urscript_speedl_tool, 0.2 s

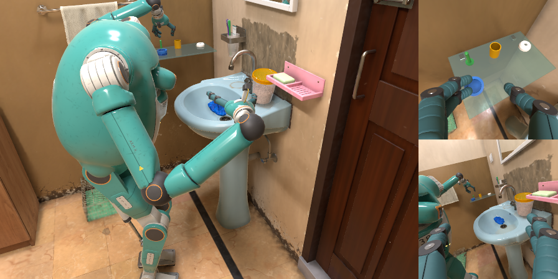R 60 411 925, -14 7 99, 97 21 13, 126, tips 0 -75 146, 12 74 147, -12 74 147. L -254 383 1741, 9 77 63, 99 -1 -13, 54, tips 0 36 146, 12 -35 147, -12 -35 147. Base. Camera 1434, -2 53 85, 100 4 0

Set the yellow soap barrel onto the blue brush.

speedl(in_tool([0.000, 0.000, 0.000, 0.00, 0.00, 0.00]), a=5) # right
rq_move(0) # right
set_thumb([0.000, 0.000, 0.000]) # right
set_index([0.000, 0.000, 0.000]) # right
set_middle([0.000, 0.000, 0.000]) # right
speedl(in_tool([0.000, 0.000, 0.000, 0.00, 0.00, 0.00]), a=5) # left
rq_move(146) # left
set_thumb([0.000, 0.000, 0.000]) # left
set_index([0.000, 0.000, 0.000]) # left
set_middle([0.000, 0.000, 0.000]) # left
set_base([0.058, 0.135, -0.06])
